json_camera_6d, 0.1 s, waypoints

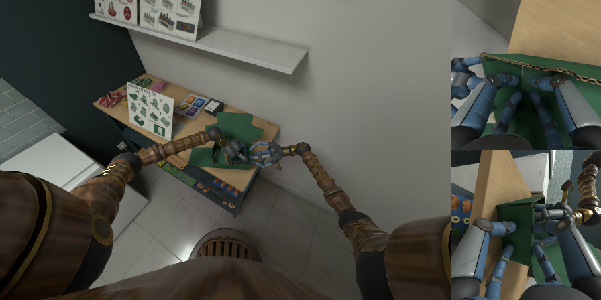R 171 33 937, -94 13 31, -18 -98 -13, 58, tips 0 -41 179, 36 -3 178, -3 37 178, -49 -6 181. L 108 54 972, 59 49 64, -61 79 -4, 30, tips 0 24 179, 31 -3 181, 0 -26 179, -25 1 179. Base. Head 5 55. Camera 859, 0 -57 -82
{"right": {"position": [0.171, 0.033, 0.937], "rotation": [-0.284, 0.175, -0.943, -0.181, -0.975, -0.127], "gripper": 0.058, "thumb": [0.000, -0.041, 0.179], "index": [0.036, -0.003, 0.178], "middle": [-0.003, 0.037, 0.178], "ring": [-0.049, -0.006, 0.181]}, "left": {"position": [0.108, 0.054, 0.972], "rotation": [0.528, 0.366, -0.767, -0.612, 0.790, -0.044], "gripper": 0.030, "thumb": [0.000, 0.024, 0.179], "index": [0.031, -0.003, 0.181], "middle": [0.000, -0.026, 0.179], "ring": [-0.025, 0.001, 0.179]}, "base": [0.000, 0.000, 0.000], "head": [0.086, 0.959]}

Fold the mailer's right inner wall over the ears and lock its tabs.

{"right": {"position": [0.170, 0.028, 0.929], "rotation": [-0.274, 0.186, -0.944, -0.185, -0.973, -0.138], "gripper": 0.038, "thumb": [0.000, -0.039, 0.179], "index": [0.030, -0.019, 0.174], "middle": [-0.017, 0.023, 0.171], "ring": [-0.040, 0.006, 0.181]}, "left": {"position": [0.100, 0.053, 0.972], "rotation": [0.526, 0.369, -0.766, -0.612, 0.790, -0.040], "gripper": 0.043, "thumb": [0.000, 0.037, 0.184], "index": [0.027, 0.001, 0.180], "middle": [0.000, -0.025, 0.179], "ring": [-0.028, 0.002, 0.181]}, "base": [0.000, 0.000, 0.000], "head": [0.081, 0.961]}
